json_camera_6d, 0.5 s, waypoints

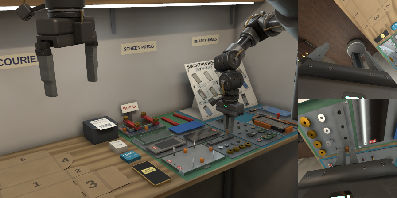R 334 126 1248, 3 96 29, -55 -23 80, 13. L -146 -33 576, 3 96 29, 44 -27 85, 110. Base. Camera 1391, -3 -96 -29
{"right": {"position": [0.334, 0.126, 1.248], "rotation": [-0.832, 0.182, -0.524, -0.555, -0.227, 0.801], "gripper": 0.013}, "left": {"position": [-0.146, -0.033, 0.576], "rotation": [-0.896, -0.104, 0.431, 0.443, -0.272, 0.854], "gripper": 0.110}, "base": [0.000, 0.000, 0.000]}

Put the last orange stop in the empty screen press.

{"right": {"position": [0.181, 0.136, 1.110], "rotation": [-0.831, 0.184, -0.524, -0.555, -0.227, 0.800], "gripper": 0.003}, "left": {"position": [-0.146, -0.032, 0.576], "rotation": [-0.896, -0.104, 0.431, 0.443, -0.273, 0.854], "gripper": 0.110}, "base": [0.000, 0.000, 0.000]}
